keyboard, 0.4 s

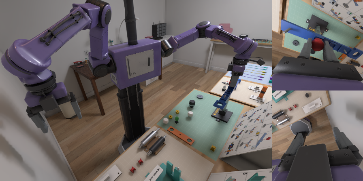R -271 285 304, 0 100 0, -87 0 -50, 94. L 536 419 665, 2 100 1, -53 2 -84, 36. Base. Camera 682, -5 53 85, 100 10 0

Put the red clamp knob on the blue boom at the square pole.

L> d1 w1 i1 e45 j1 x10
